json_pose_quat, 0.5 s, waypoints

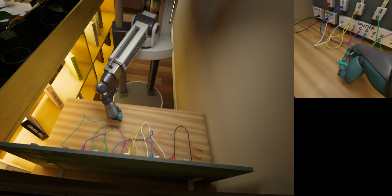R 549 -188 43, -4 47 -88, 100 4 -2, 0, tips 17 36 105, 21 57 103, 7 32 77, -8 29 69, -17 30 60. Base. Camera 1011 -161 899, -57 15 -81, 12 99 9
{"arm": {"position": [0.549, -0.188, 0.043], "rotation": [0.180, -0.674, -0.699, -0.159], "gripper": 0.000, "thumb": [0.017, 0.036, 0.105], "index": [0.021, 0.057, 0.103], "middle": [0.007, 0.032, 0.077], "ring": [-0.008, 0.029, 0.069], "little": [-0.017, 0.030, 0.060]}, "base": [0.000, 0.000, 0.000]}

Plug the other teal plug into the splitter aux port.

{"arm": {"position": [0.575, -0.234, 0.117], "rotation": [0.178, -0.808, -0.535, -0.170], "thumb": [0.020, 0.050, 0.095], "index": [0.022, 0.045, 0.094], "middle": [0.007, 0.032, 0.071], "ring": [-0.008, 0.028, 0.064], "little": [-0.016, 0.030, 0.058]}}
